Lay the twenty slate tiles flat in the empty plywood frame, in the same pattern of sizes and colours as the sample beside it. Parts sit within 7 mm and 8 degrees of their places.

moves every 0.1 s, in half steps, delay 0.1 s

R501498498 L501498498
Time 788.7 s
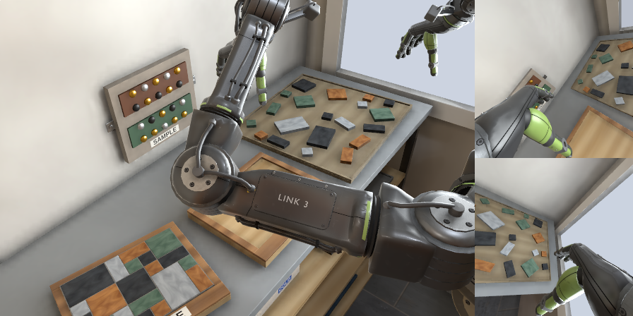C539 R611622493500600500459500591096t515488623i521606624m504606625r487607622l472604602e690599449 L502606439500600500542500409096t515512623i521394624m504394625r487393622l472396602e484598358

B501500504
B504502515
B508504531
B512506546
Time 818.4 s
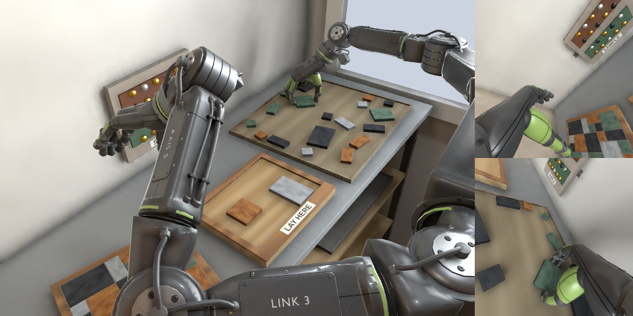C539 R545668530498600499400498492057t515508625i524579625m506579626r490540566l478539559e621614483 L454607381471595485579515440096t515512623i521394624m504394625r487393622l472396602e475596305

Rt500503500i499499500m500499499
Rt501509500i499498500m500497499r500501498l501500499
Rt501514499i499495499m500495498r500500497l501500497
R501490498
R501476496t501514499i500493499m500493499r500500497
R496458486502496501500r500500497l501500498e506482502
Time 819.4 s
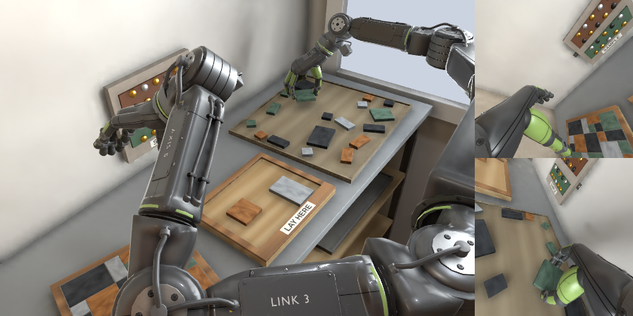C539 R542659522498600500401498486054t515509625i524578625m507578626r491540560l479540554e626610483 L454607381471595485579515440096t515512623i521394624m504394625r487393622l472396602e475596305

R471490396499484502500
R470496391499484502500e511498499
R470498394500484503500r500501499l500501499e503498500
R470496394500482503500e492500501
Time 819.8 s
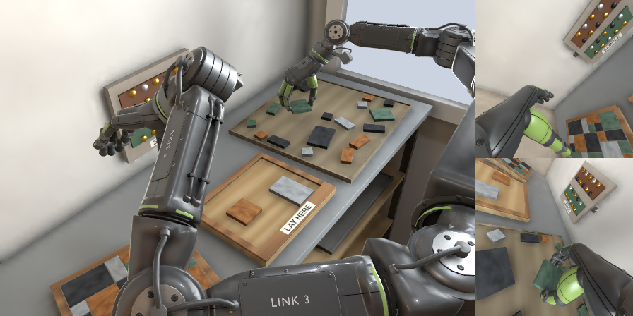C539 R535657500497600499403497474054t515509625i524578625m507578626r490541557l479540552e629610483 L454607381471595485579515440096t515512623i521394624m504394625r487393622l472396602e475596305

R469496392497482503500e483498502
R470498394499482502500t500513499r500501499l500501499e476504501
R470498394499484502500e473504501
R469498392499484502500e463502501
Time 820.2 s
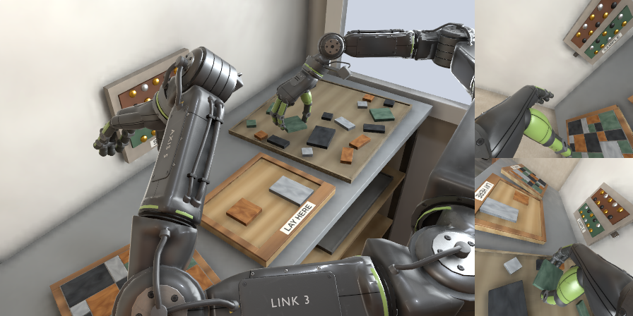C539 R528657478495600499408495462054t515509625i524578625m507578626r490542557l478541551e625610483 L454607381471595485579515440096t515512623i521394624m504394625r487393622l472396602e475596305

R470498394499482502500e456504500
R472494395497482503500e454502499
R472498395497484503500
R470496394499484502500
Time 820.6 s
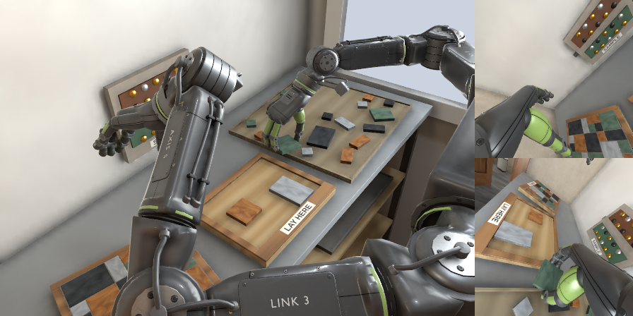C539 R521657455494600497414494450054t515509625i524578625m507578626r490542556l478542551e615610483 L454607381471595485579515440096t515512623i521394624m504394625r487393622l472396602e475596305

R470498394499482502500
R470498394499482502500
R472498395499484502500e429502483
R470498394500484503500e422498478
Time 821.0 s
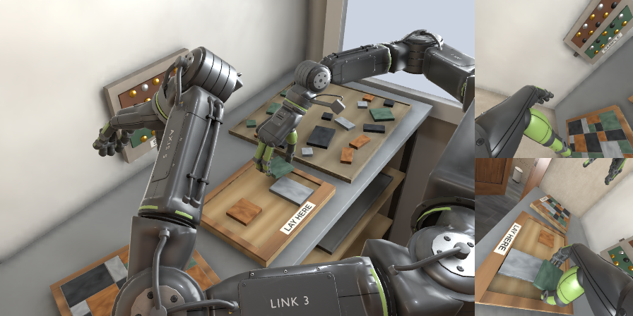C539 R514657432494600495421493440054t515509625i524578625m507578626r490542556l478542551e600612481 L454607381471595485579515440096t515512623i521394624m504394625r487393622l472396602e475596305

R471496396499484504500e422500473
R474498396499482502500
R473498400499484502500
R477504411499486502500
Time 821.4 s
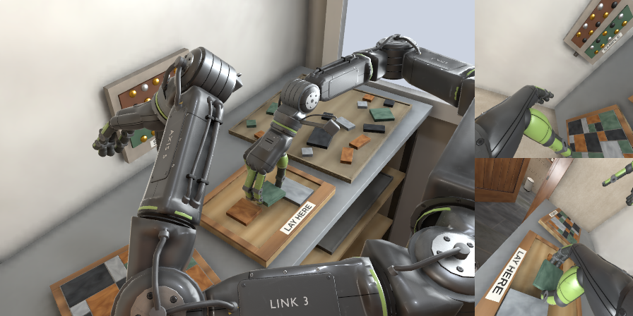C539 R507657410494600494429491430054t515509625i524578625m507578626r490542556l478542551e583612474 L454607381471595485579515440096t515512623i521394624m504394625r487393622l472396602e475596305

R481506425497488503500
R486510447497492503500
R494514467499496502500
R499510486
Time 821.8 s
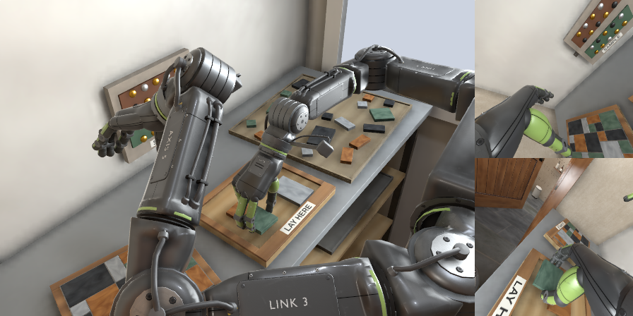C539 R502660395493599493435490425054t515509625i524578625m507578626r490542556l478542551e574615468 L454607381471595485579515440096t515512623i521394624m504394625r487393622l472396602e475596305

hold
hold
hold
hold
hold
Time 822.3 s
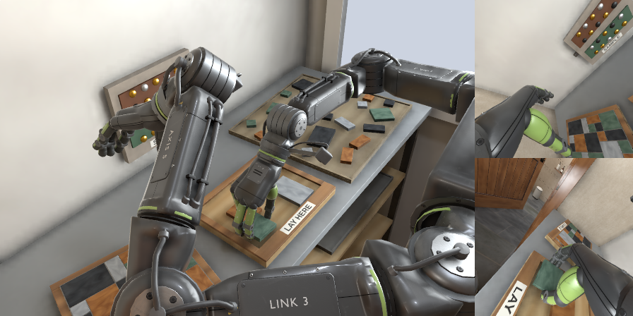C539 R501661394493599493435490425054t515509625i524578625m507578626r490542556l478542551e574615468 L454607381471595485579515440096t515512623i521394624m504394625r487393622l472396602e475596305

R506498502
hold
R503498503
hold
hold
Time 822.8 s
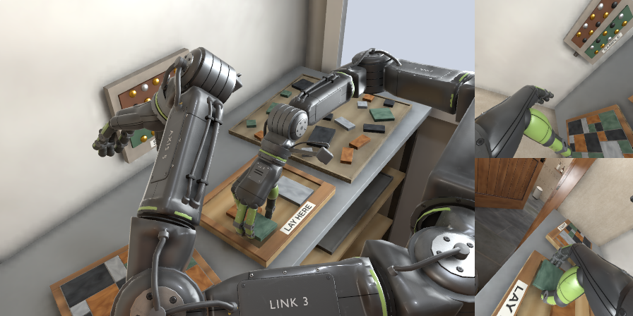C539 R502661395493599493435490425054t515509625i524578625m507578626r490542556l478542551e574615468 L454607381471595485579515440096t515512623i521394624m504394625r487393622l472396602e475596305

R500498497
R498500496500498497500
R500508497
R501512498500500500500e497500497
